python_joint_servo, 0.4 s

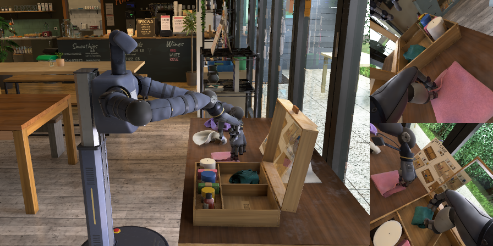R joints 104 63 -101 106 87 -53 15, 562 -248 204, 1 0 -100, 86 50 1, 26, tips 15 26 124, 24 68 125, 6 67 125, -10 40 66, -22 40 60. L joints 73 8 -79 53 97 -64 -53, 608 -42 35, 0 6 -100, -1 100 6, 2, tips 15 -36 126, 25 -51 126, 7 -54 128, -10 -40 66, -21 -39 59. Torso joints 678. Base. Camera 470 -1740 743, -6 95 -30, 100 6 -2
right.servo_j([1.817, 1.093, -1.760, 1.844, 1.524, -0.931, 0.266])
right.gripper.move(0.026)
right.move_thumb(0.015, 0.026, 0.124)
right.move_index(0.024, 0.068, 0.125)
right.move_middle(0.006, 0.067, 0.125)
right.move_ring(-0.010, 0.040, 0.066)
right.move_little(-0.022, 0.040, 0.060)
left.servo_j([1.268, 0.136, -1.383, 0.919, 1.702, -1.113, -0.923])
left.gripper.move(0.002)
left.move_thumb(0.015, -0.036, 0.126)
left.move_index(0.025, -0.051, 0.126)
left.move_middle(0.007, -0.054, 0.128)
left.move_ring(-0.010, -0.040, 0.066)
left.move_little(-0.021, -0.039, 0.059)
torso.move(0.678)
base.move(0.000, 0.000, 0.000)

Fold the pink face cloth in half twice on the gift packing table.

right.move_thumb(0.015, 0.026, 0.125)
right.move_middle(0.007, 0.067, 0.126)
right.move_little(-0.021, 0.040, 0.060)
left.servo_j([1.268, 0.149, -1.378, 0.938, 1.703, -1.111, -0.918])
left.gripper.move(0.000)
left.move_thumb(0.017, -0.063, 0.116)
left.move_index(0.021, -0.038, 0.121)
left.move_middle(0.005, -0.040, 0.120)
left.move_ring(-0.010, -0.040, 0.063)
left.move_little(-0.021, -0.039, 0.056)
